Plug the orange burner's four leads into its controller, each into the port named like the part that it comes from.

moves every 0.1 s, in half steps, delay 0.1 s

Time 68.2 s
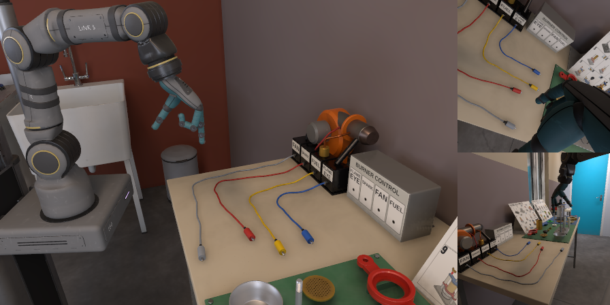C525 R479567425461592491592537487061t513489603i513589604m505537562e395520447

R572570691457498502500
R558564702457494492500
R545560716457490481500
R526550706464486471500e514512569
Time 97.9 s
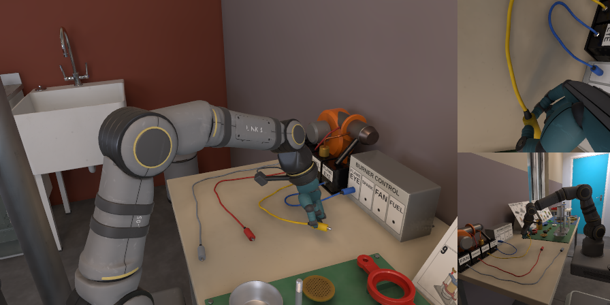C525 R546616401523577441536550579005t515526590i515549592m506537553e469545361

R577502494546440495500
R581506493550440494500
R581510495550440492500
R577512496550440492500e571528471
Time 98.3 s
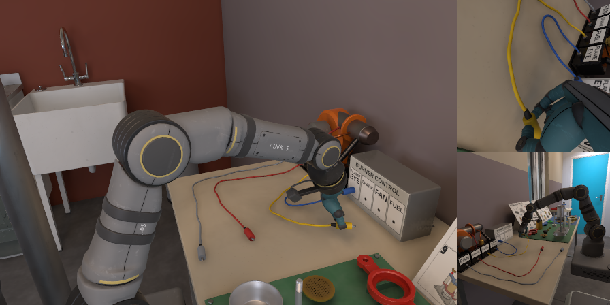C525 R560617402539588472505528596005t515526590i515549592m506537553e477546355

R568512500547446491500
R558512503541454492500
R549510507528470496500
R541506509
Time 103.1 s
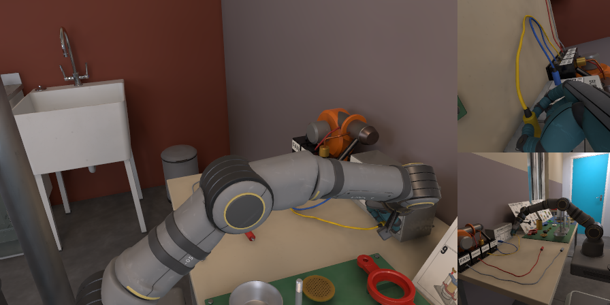C525 R581620406541590515465500594004t515527591i515550592m506538553e500563354

hold
Rt502517490i504482488
Rt500505497i501494497
Rt500499500i500501500
Rt500498500
Rt500498500i500502500
Rt500498500i500502500
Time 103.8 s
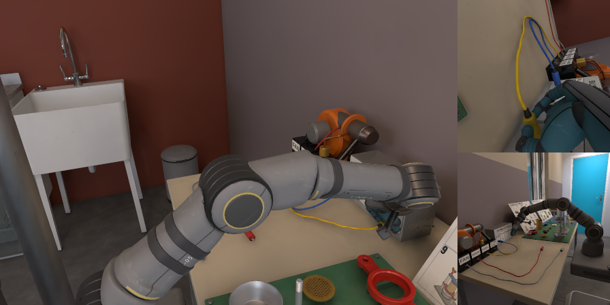C525 R581620405541590515465500594007t515525591i515552593m506538553e500563354

Rt500495500i500506499m500499502
Rt499497500i499506499m500499505
Ri499504499m500498506
Rt499501500i499500500m500499506
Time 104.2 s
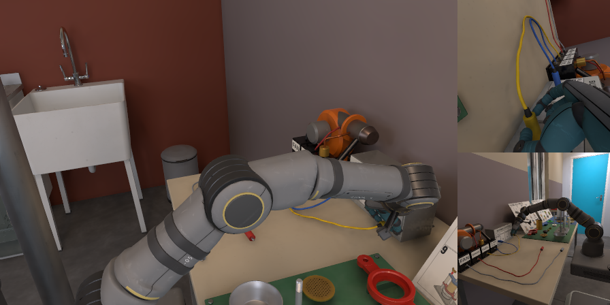C525 R581620405541590515465500594013t515522591i514558592m506536558e500563353

R498496499i500499500m500500504
R491482496m500500503
R479468497498502500500t500497500i500502500
R461458499492510500500
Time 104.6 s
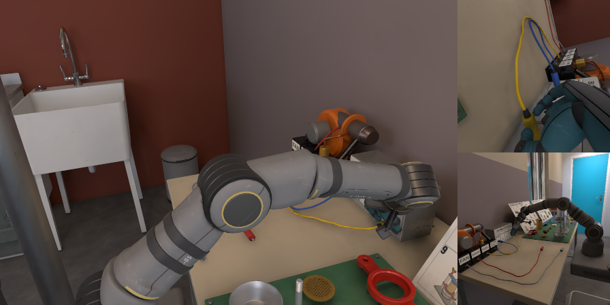C525 R580618405541590515465500594012t514522591i514557592m506536562e498561353

R444460505484520500500
R422468516469536501500t500499500
R407478522459548501500
R400486528453556501500
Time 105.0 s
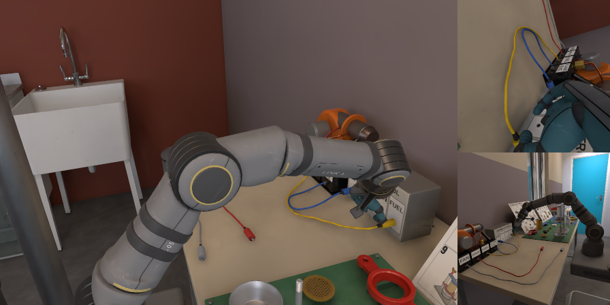C525 R566612407541591491485517597016t514519591i514559592m506536562e485551356

R400488528451558499500
R404492529451560499500
R406492528451560499500
R407494526456562496500
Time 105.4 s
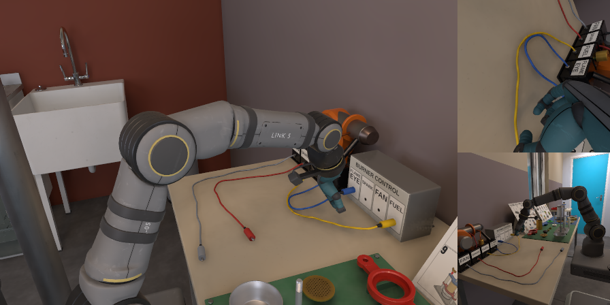C525 R552611410534584458513540591016t514519591i514559592m506536562e472546362

R405494524466562494500
R403494523488562484500
R398494520509562475500
R392494519525562467500
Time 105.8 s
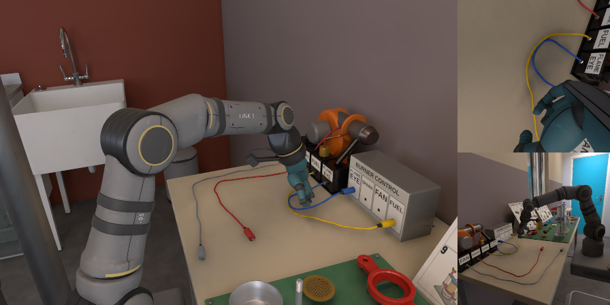C525 R535610413521577439546547575016t514519591i514559592m506536562e464545364

R387496518531562464500
R384496521533562464500
R384498521533560464500
R392498519531558466500
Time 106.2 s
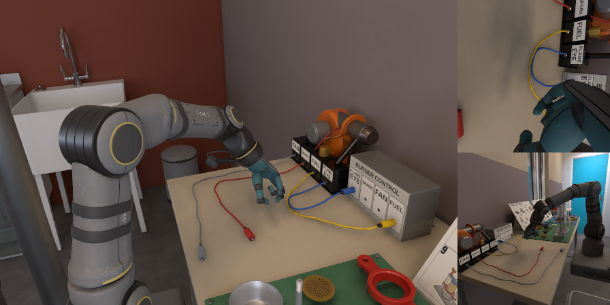C525 R516609417518583447577522560016t514519591i514559592m506536562e456542356

R405498516528552469500
R430498510521540477500
R453498509515528484500
R476500504508516492500
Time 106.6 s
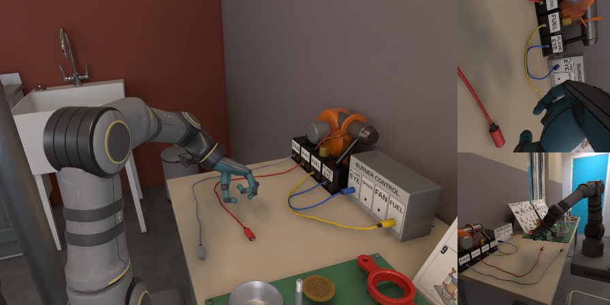C525 R502609420519587454592501540016t514519591i514559592m506536562e453541356

hold
hold
hold
R503502497
R508516490500500502500
